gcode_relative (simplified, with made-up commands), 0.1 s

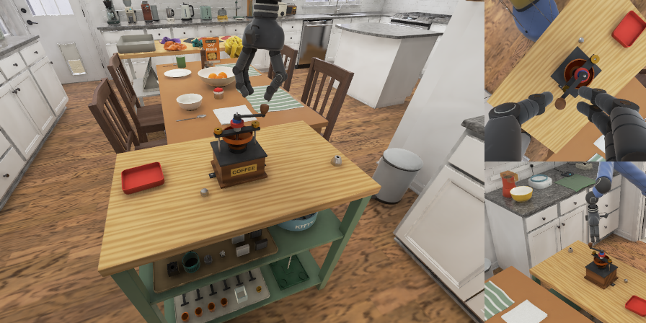R 769 -79 290, -6 7 -100, 57 82 2, 44, tips 0 -34 176, 15 33 178, -15 32 178. Base. Head -3 38. Camera 142 -8 526, 79 -3 -62, -4 -100 0

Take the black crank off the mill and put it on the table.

G91 G1 X4.5 Y-7.1 Z-3.6 A0.1 B-0.2 C-6.5 S43.6
